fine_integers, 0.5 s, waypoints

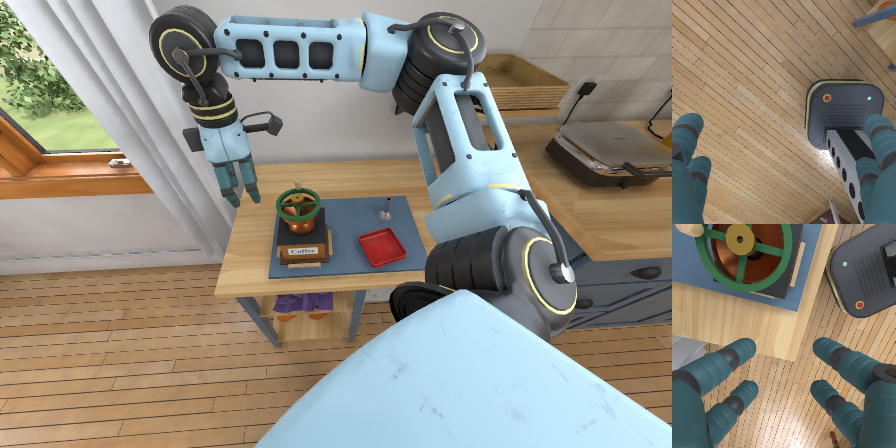R 468 -177 1081, 1 1 -100, -89 46 0, 40, tips 19 -28 131, 19 29 132, -19 29 132, -19 -29 132. L 328 374 1045, 0 0 -100, 0 -100 0, 112, tips 19 66 131, 19 -66 131, -19 -66 131, -19 66 131. Base. Head -46 50. Camera 107 -55 1377, 45 -46 -76, -72 -70 0
46832,-17726,108052,-16248,26763,50,4005,1858,-2753,13132,1857,2872,13153,-1857,2873,13153,-1857,-2851,13155,32758,37360,104496,31388,-6,-23,11170,1857,6607,13105,1857,-6613,13101,-1857,-6613,13102,-1857,6608,13104,0,0,0,-8001,8675

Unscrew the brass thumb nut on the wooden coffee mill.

46123,-26729,103911,-20755,23569,-49,3619,1858,-2548,13132,1857,2560,13153,-1857,2562,13153,-1857,-2648,13155,32749,37303,104521,31410,-5,-10,11170,1857,6607,13106,1857,-6613,13102,-1857,-6613,13102,-1857,6608,13104,-6,4,0,-7996,8675
